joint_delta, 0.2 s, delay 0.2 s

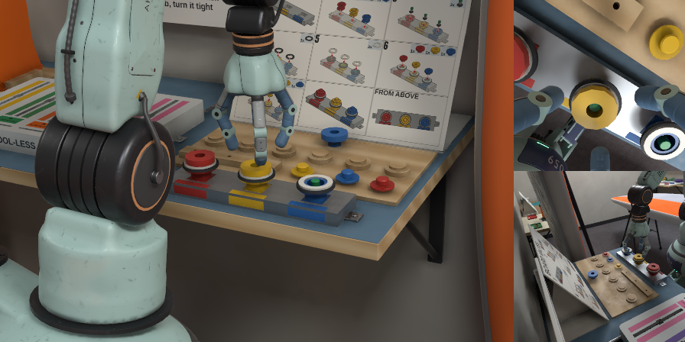R joints -18 1 127 -4 43 93, 313 107 939, 0 0 -100, 31 -95 0, 67, tips 0 -42 147, 36 21 147, -35 21 147. Torso joints 212. Camera -546 -739 1431, 65 64 -41, 69 -72 -4

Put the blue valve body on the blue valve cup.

R516578367507555308500t500500500i500500500m500500500
